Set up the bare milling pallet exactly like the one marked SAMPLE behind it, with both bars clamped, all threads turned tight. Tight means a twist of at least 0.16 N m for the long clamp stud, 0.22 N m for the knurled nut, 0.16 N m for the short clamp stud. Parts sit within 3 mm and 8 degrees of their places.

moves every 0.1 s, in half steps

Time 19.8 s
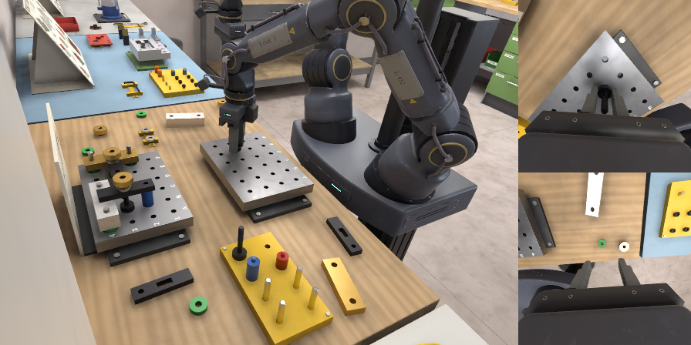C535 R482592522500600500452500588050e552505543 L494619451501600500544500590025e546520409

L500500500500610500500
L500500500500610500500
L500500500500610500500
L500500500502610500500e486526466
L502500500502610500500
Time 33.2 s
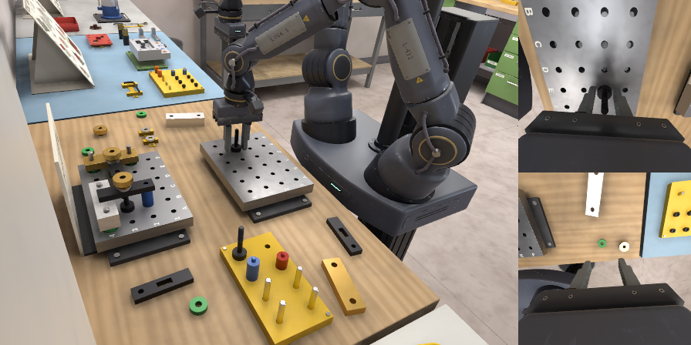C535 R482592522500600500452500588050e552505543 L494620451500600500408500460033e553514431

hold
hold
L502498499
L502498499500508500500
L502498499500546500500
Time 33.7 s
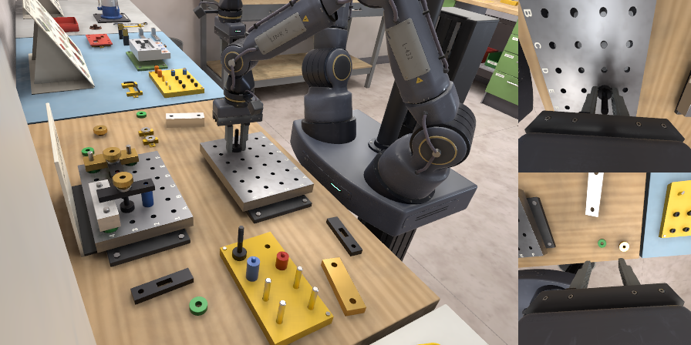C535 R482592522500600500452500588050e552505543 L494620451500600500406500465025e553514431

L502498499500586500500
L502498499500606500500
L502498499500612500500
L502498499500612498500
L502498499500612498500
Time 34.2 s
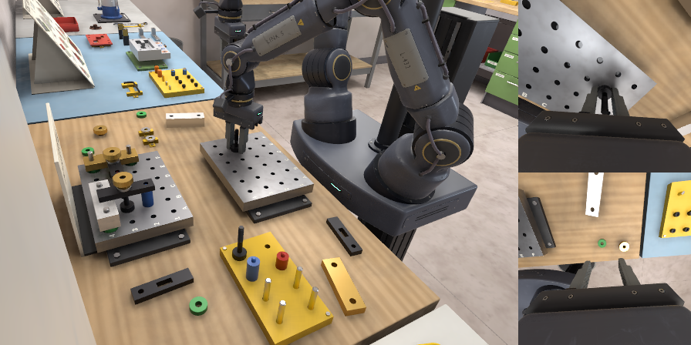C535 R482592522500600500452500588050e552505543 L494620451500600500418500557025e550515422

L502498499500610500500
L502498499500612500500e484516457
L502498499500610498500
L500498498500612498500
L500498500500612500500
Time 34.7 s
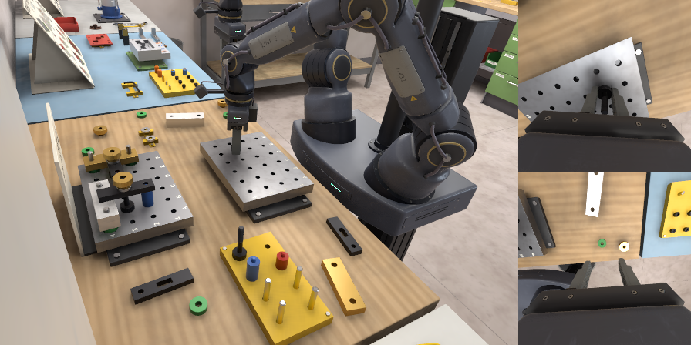C535 R482592522500600500452500588050e552505543 L494620451500600500505500600025e547519411

L500498500500610500500
L500498500500610500500
L500498500500612500500
L500498500500612500500
L502498500500612500500
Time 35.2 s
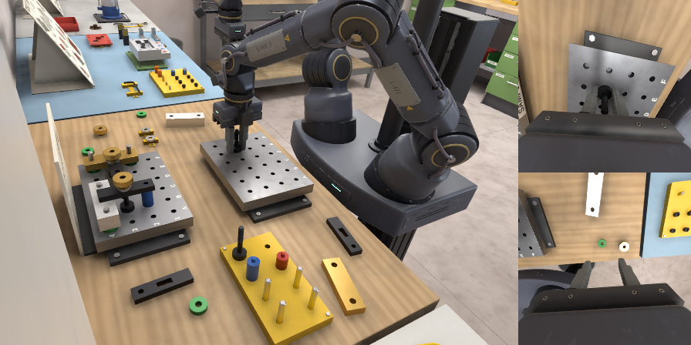C535 R482592522500600500452500588050e552505543 L494620451500600500587500550025e543524403

L502498500500612500500e488526466
L502498500500614500500
L502498500502610500500
L502498500500610500500
L502498500500610500500
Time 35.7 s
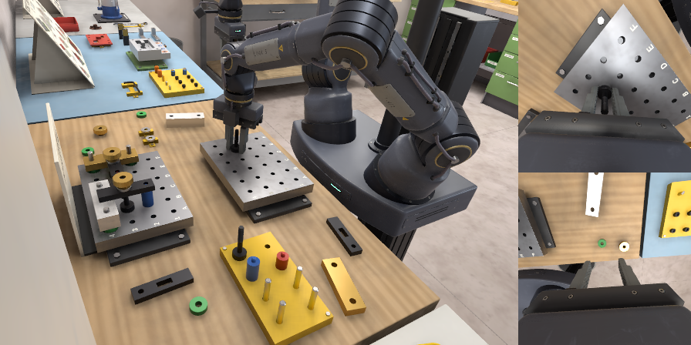C535 R482592522500600500452500588050e552505543 L494620451500600500588500452025e540530396

L502498500500610500500
L502498500500612500500
L502498500500614498500e486534474
L502498500500610498500
L502498500500612500500
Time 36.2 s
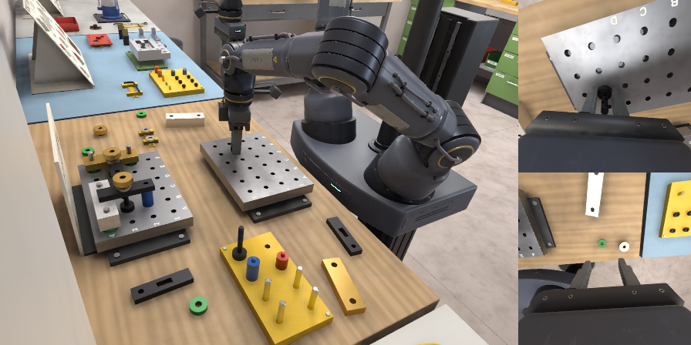C535 R482592522500600500452500588050e552505543 L494620451500600500506500400025e537538390

L502498500500610500500
L502498499500604500500
L502498499500568500500
L502498499500528500500
Le497508497
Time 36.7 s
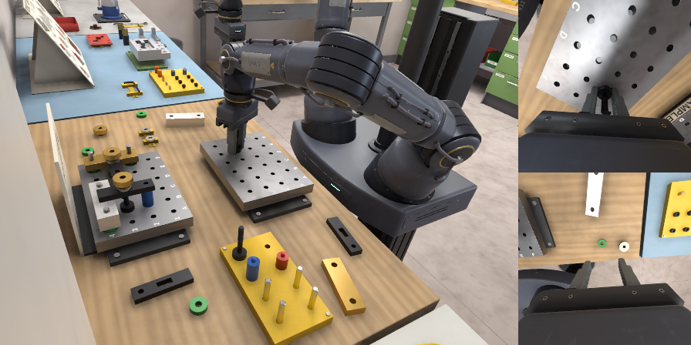C535 R482592522500600500452500588050e552505543 L494621451500600500448500414025e535542387

hold
hold
L502498499500498500510
L502498499500498500508
hold
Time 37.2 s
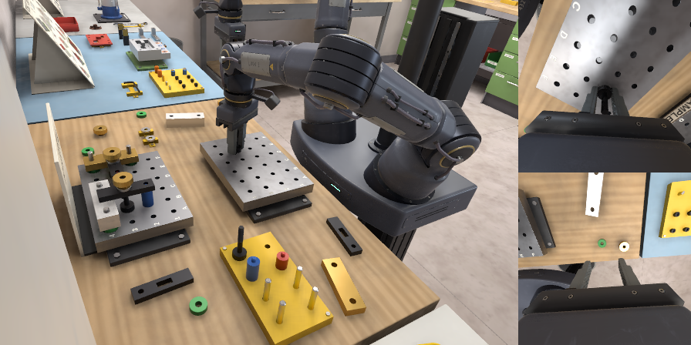C535 R482592522500600500452500588050e552505543 L494621451500600500449500414025e535543387

hold
hold
L502498500
L502498500500494500500
L502498500500456500500
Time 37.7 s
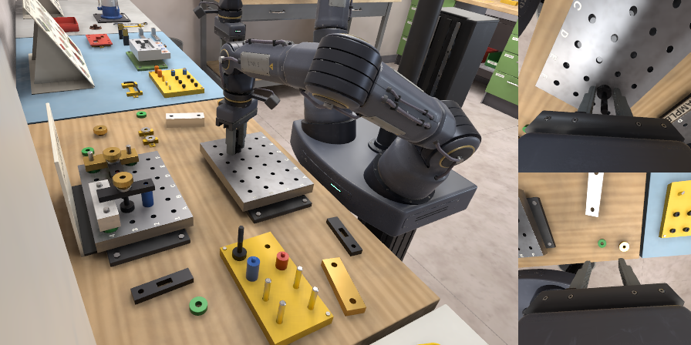C535 R482592522500600500452500588050e552505543 L494620451500600500453500412033e535543387

L502498499500414500500
L504498499500392500500
L504498499500390502500
L504498501500390502500e508476516
L502498499500388500500
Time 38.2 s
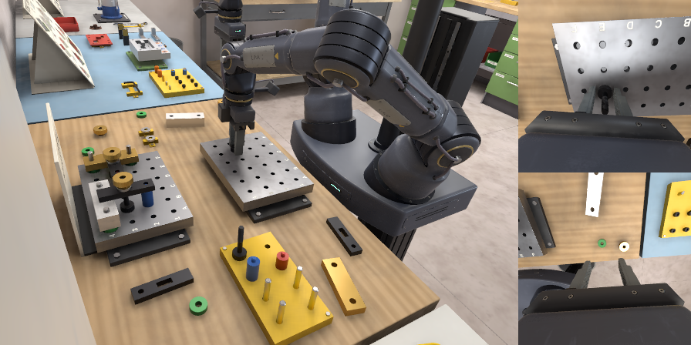C535 R482592522500600500452500588050e552505543 L494620451500600500545500411033e538536391

L502500499500388500500
L500498498500386500500
L502498500500388500500
L502498499500386502500
L504498499500390502500
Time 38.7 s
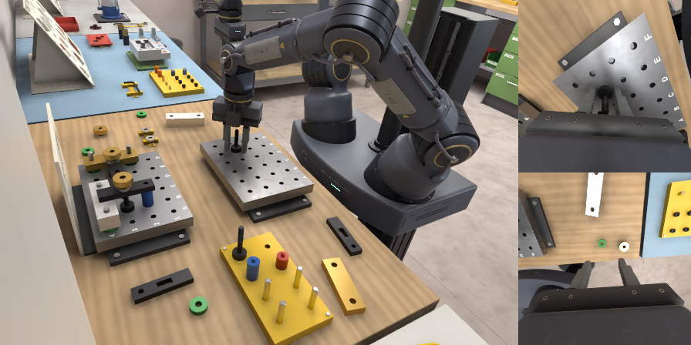C535 R482592522500600500452500588050e552505543 L494620451500600500600500492033e541529398

L502498500500390500500e511480521
L502498500500388500500
L502498499500388500500
L502498499500390500500
L502500499500390500500
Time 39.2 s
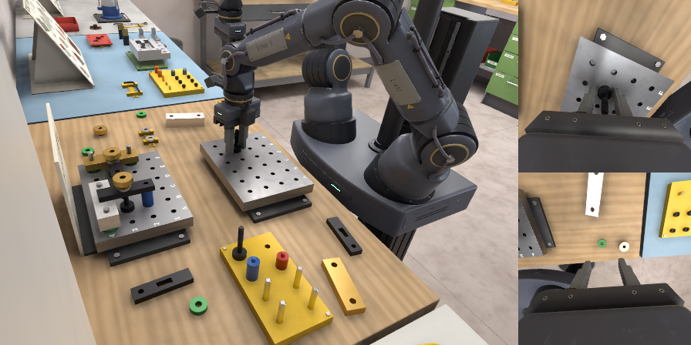C535 R482592522500600500452500588050e552505543 L494620451501600500559500581033e544523405

L502498499500388502500
L502498499500390502500
L504498501500390500500
L502498500500390500500
L502498499500386502500e511488530
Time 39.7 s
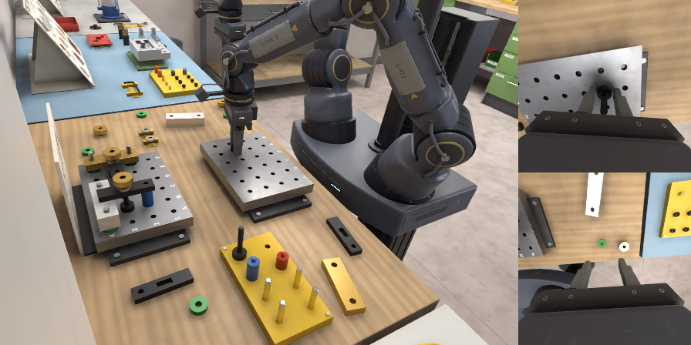C535 R482592522500600500452500588050e552505543 L494620451500600500464501593033e547518414

L502498499500388502500
L504498499502388500500
L502498500502388500500
L502500499500388500500
L502500499500390500500
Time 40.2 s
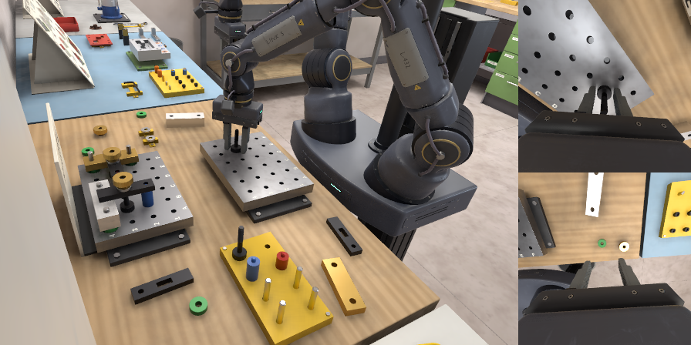C535 R482592522500600500452500588050e552505543 L494620451500600500402500519033e551515423

L504498499500388502500
L504498501500394502500
L502498500500434500500
L502498499500474500500
L502498499500496500500
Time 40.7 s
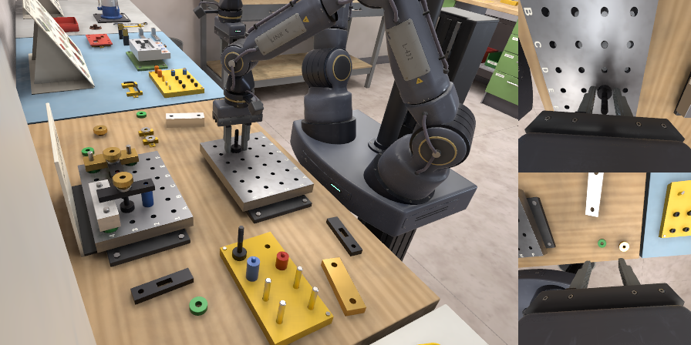C535 R482592522500600500452500588050e552505543 L494620451500600500408500460033e553514431

L502498499500500500467
hold
hold
hold
hold
